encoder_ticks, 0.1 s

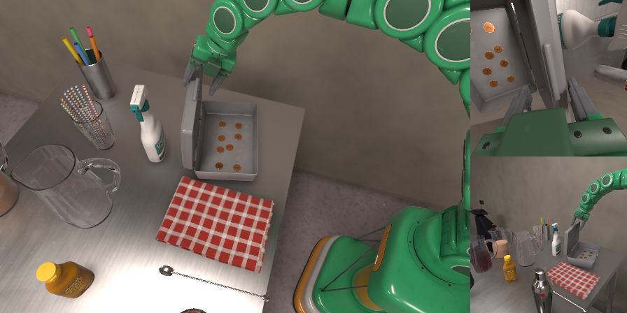R joints -7 11 6 15 2 21 -121, 802 46 1116, 35 19 -92, 80 44 40, 60. Camera 462 474 1647, 24 -47 -85, -86 -52 4
1970,2175,2114,2223,2071,2291,677,60

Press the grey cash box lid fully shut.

1978,2146,2136,2267,2063,2246,646,60
